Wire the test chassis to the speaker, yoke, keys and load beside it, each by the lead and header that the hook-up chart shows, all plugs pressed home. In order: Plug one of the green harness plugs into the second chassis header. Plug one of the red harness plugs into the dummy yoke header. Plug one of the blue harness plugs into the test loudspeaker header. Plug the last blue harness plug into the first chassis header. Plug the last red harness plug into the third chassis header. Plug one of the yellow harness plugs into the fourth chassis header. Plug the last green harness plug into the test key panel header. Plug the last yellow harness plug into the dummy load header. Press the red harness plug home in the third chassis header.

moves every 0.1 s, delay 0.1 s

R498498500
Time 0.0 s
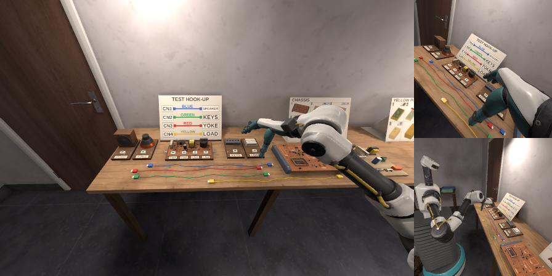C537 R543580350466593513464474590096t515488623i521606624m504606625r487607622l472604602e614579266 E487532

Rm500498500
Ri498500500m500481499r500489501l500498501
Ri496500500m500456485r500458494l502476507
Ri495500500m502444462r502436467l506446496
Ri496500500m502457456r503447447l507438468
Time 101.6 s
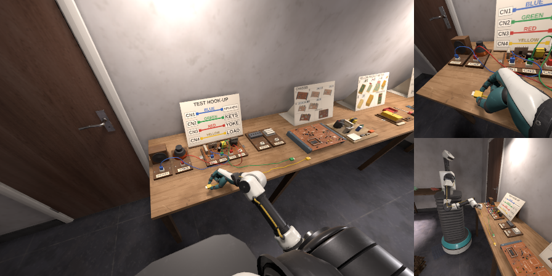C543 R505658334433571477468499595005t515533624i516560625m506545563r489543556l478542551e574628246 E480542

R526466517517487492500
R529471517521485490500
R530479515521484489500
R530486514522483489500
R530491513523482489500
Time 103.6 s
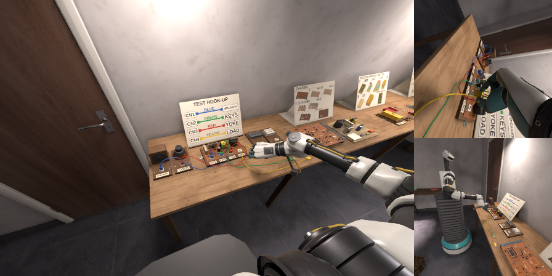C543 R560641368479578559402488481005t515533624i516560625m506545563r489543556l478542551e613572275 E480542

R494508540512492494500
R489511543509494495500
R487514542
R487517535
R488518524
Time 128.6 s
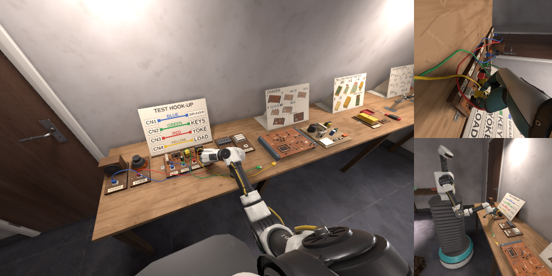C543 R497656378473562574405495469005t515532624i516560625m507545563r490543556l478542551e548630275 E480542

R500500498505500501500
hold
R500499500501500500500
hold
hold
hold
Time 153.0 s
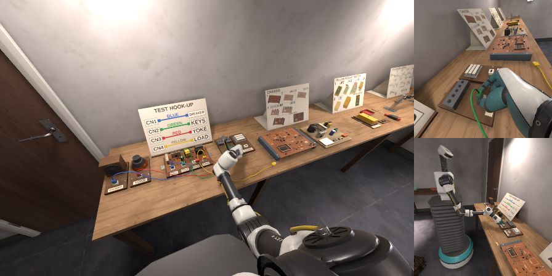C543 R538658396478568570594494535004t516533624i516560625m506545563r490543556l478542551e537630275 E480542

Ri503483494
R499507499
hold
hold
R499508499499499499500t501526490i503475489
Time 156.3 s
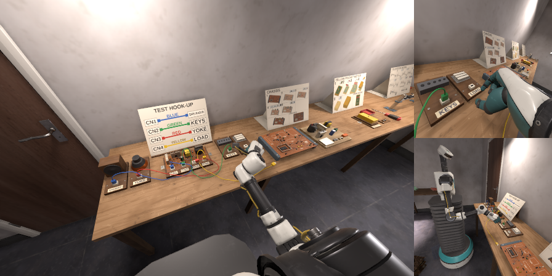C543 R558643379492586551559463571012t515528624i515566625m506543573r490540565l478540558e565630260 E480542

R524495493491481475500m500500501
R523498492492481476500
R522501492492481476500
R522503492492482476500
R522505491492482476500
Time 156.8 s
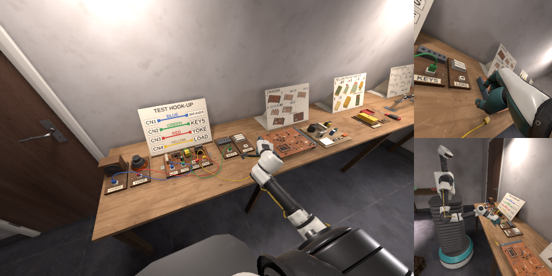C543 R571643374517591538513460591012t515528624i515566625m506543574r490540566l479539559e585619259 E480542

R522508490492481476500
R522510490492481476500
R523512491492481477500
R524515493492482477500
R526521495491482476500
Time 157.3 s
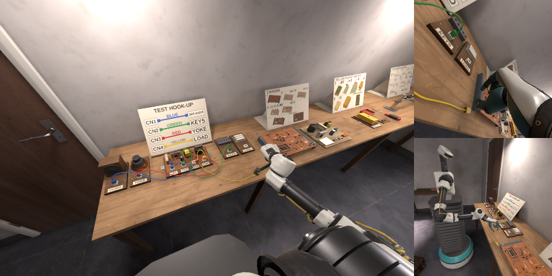C543 R585648369543583535468478592012t515528624i515566625m506543574r490540566l479539559e600607256 E480542

R523525500492484480500
R520529505494488485500
R514527507497493491500
R510521507499496496500
R506512505
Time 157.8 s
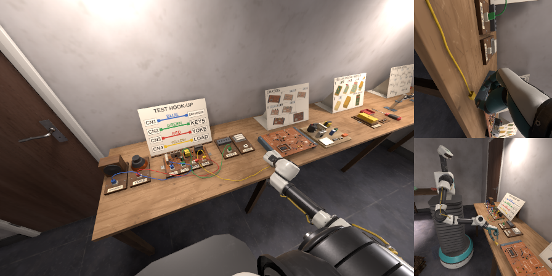C543 R596662371557573537445500584012t515528624i515566625m506543574r490540566l479539559e597609256 E480542

hold
R500500500
hold
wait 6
R500503502500501499500
R502506504
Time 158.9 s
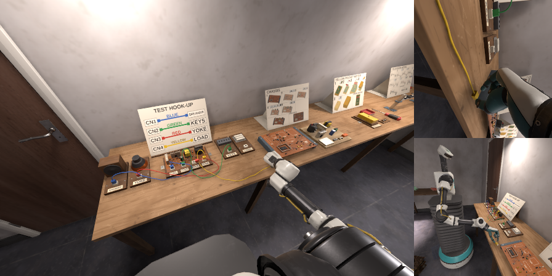C543 R597664372557573538445500583012t515528624i515566625m506543574r490540566l479539559e595611257 E480542

R501507503500502500500
R500506501
R500505500
R499502500
hold
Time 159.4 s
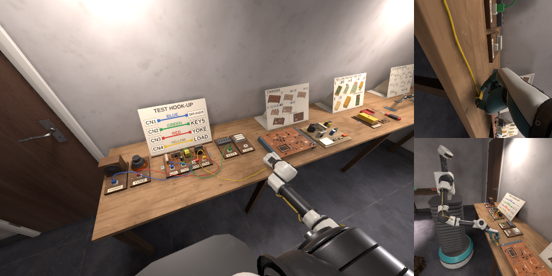C543 R598668373558573536447500585012t515528624i515566625m506543574r490540566l479539559e591615258 E480542

R499499499
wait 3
Rt500505500i501495500
hold
Ri501495500
Rt500504500i500494500
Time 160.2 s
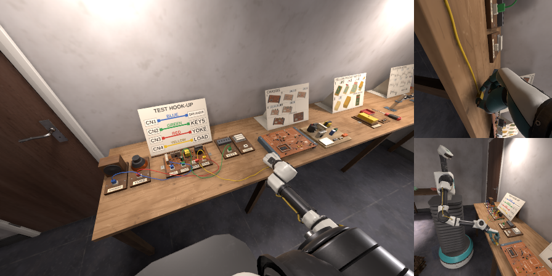C543 R598668373558573536447500585007t515531624i516563626m506543574r490540566l479539559e591615258 E480542

Rt500503499i500495499
Rt500509497i501491497m500500498r500500498l500500498
Rt501513496i502488495m500500497r500500497
Rt501508498i501493498l501500497
R499496500t501506498i501495498m500500497r500500497
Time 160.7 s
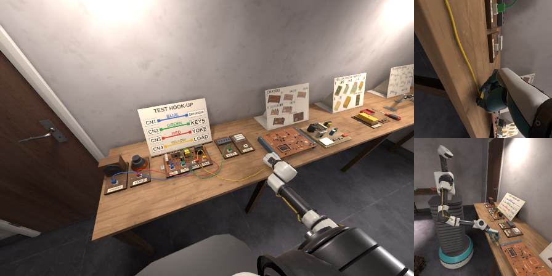C543 R598668373558573536447500585005t515532624i516560625m506544573r490540564l479539558e591615258 E480542

R499493500m500500497r500500497l501501498
R499488500m500500497l500500498
R499484500m500500497r500500497l500500498
R499483500
R499485499m500500497r500501498l500501498
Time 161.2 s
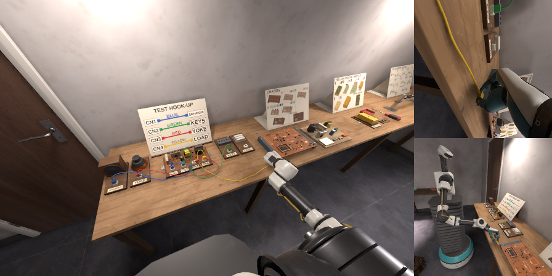C543 R598665373558573536447500585005t515532624i516561625m506544569r490540560l479540555e594612258 E480542

R499488499
hold
Rr499502499
hold
hold
R498488499502504504500t501509498i501491498m500501499
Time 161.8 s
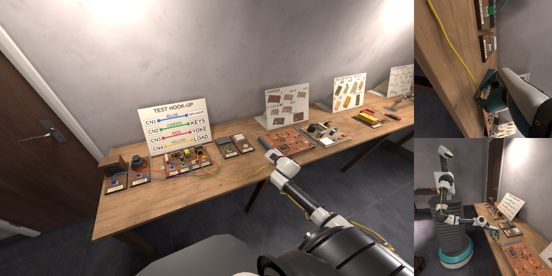C543 R598660373558573536447500585005t515532624i516561625m506544566r490542558l479541553e597609258 E480542

R495477499503508509500i501490497m500501498r500500499l500501499
R492473501505513516500t501510498
R491476504507518521500t501510497m500500498r500501498
R489481507508521524500i502490497m500500499l500500499
R488485510509521524500
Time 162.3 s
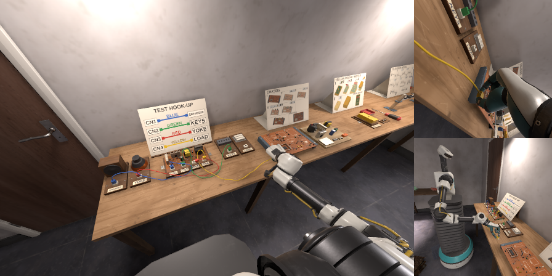C543 R595652373547582533464484592005t515532624i516561625m506545564r490542557l478542552e602603259 E480542

R487490511509521524500
R488492511508521524500
R488494510508521525500
R489494510509521525500
R489495510509521524500
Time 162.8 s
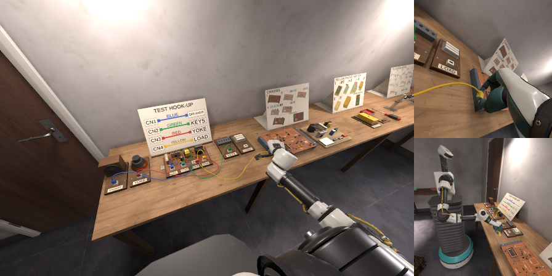C543 R589647379521592533512464593005t515533624i516561625m506545563r490543556l478541551e596609262 E480542

R489496510508521524500
R488498510508520524500
R488498510509520524500
R487498510509521524500
R487499510508521524500
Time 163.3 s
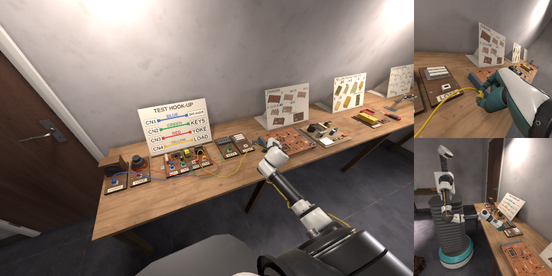C543 R582646384494589545560467573005t515532624i516561625m506545563r490543556l478541551e586617265 E480542

R485501511508521524500
R484504511508521524500
R484507510508518521500
R486510508506515517500
R487514506504510511500
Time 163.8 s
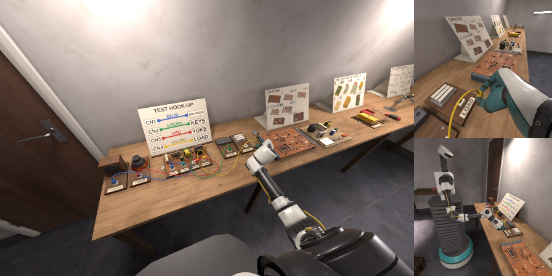C543 R575648391479575563591491541005t515533624i516561625m506545563r490543556l478541551e572624270 E480542

R489516505502505506500
R492514505
R496508504
R498503502
hold
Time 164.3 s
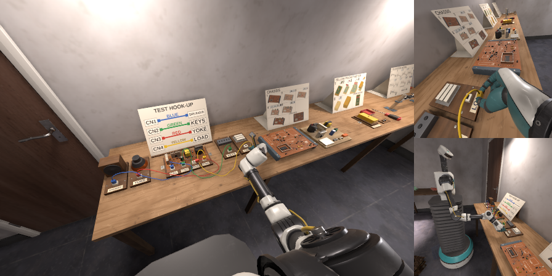C543 R570655394477570568595500532005t515533624i516561625m506545563r490543556l478541551e564627273 E480542

hold
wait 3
R500498498
hold
hold
hold
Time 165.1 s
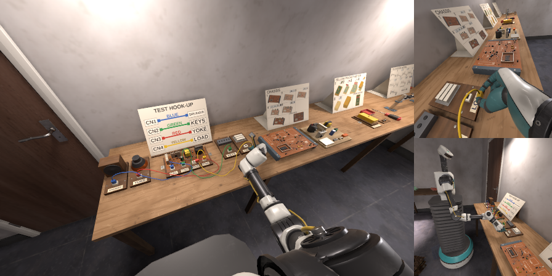C543 R570655394477570568595500532005t515533624i516561625m506545563r490543556l478541551e564627273 E480542

R498498504t502510497i501490497
R496498509
R494498514500501501500
R492498516
R492497518501501500500
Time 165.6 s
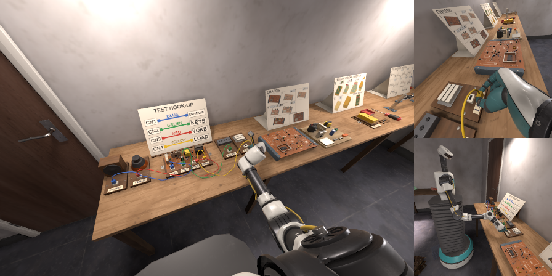C543 R570655397477570568595500532005t516533624i516561625m506545563r490543556l478541551e561626277 E480542

R492497517
R494499512500501500500
R496500507
R499501503
R499501500
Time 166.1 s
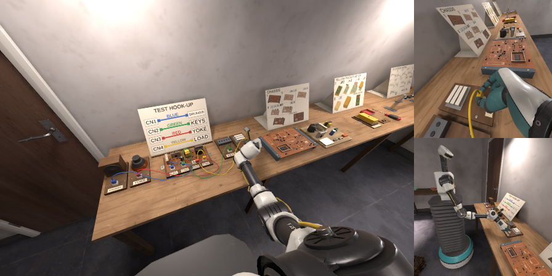C543 R567656405478569569595500530005t516533624i516561625m506545563r490543556l478541551e555624284 E480542

hold
hold
hold
R500499498
R500501498
R500502499
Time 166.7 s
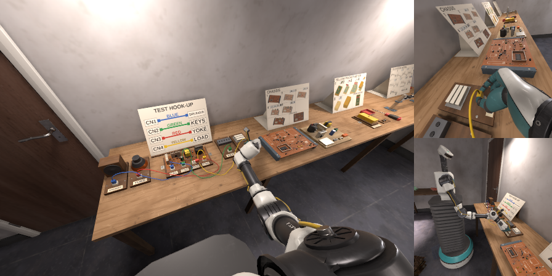C543 R566657406478569569595500530005t516533624i516561625m506545563r490543556l478541551e554624284 E480542

R499502499501499499500
R499502499
R499502498500499499500
Rt501512497i502487496
R499501499t500514496i502485495
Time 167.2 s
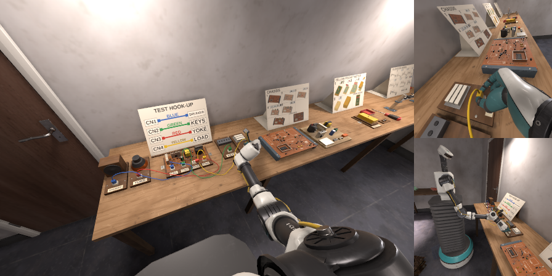C543 R566658406478569569595499532005t516533624i516561625m506545563r490543556l478541551e554624284 E480542

Rt501517494i503482493
Rt501519493i503480492
Rt501521492i504478491
R499502499500500499500i504479491
R499504499500499499500t501519493i504480492
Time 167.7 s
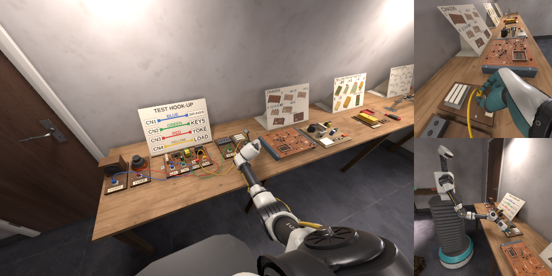C543 R566658406478569569595499532004t517533624i516560625m506545563r490543556l478541551e554624284 E480542

R499506498500498498500
R499507498500498498500t500518494i501481493
R500508498
Rt500517494i501482493
hold
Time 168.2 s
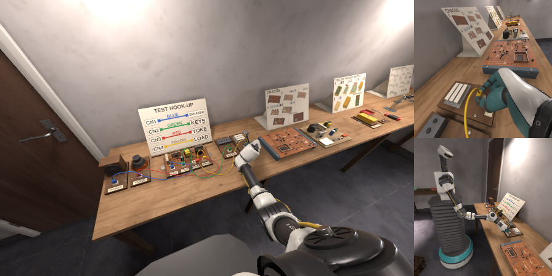C543 R566659406478568570594496534004t517533624i515560625m506545563r490543556l478541551e555625284 E480542

hold
R498508499499499499500t499520493i504479492
R498510498t500526490i505473488
R499511498499499499500t500527489i505472487
R499512498499499499500
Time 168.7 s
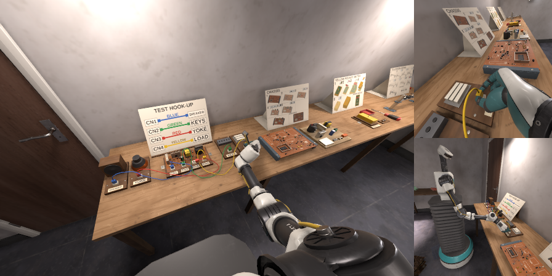C543 R566659406478568570593495535004t518534624i517560625m506545563r490543556l478541551e555625284 E480542

R499514498t499526489
R499512498499500499500
hold
Rt501527488
hold
